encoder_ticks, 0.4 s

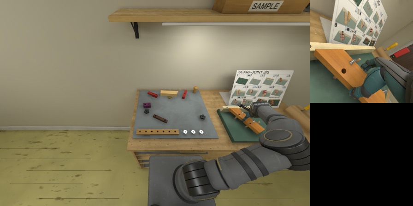R joints 81 51 44 79 -69 37 54, 407 -473 938, -1 1 -100, 43 -90 -1, 51, tips 13 7 105, 20 70 105, 6 71 105. Torso joints 573. Base. Head 0 49. Camera 18 157 1543, 66 0 -75, 0 -100 0
2975,2632,2549,2952,1259,2467,2663,51,13,7,105,20,70,105,6,71,105,573,0,0,2048,2048,2601

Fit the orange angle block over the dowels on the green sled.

2967,2641,2534,2955,1246,2452,2679,36,15,27,103,19,60,104,5,61,103,573,0,0,2048,2048,2601
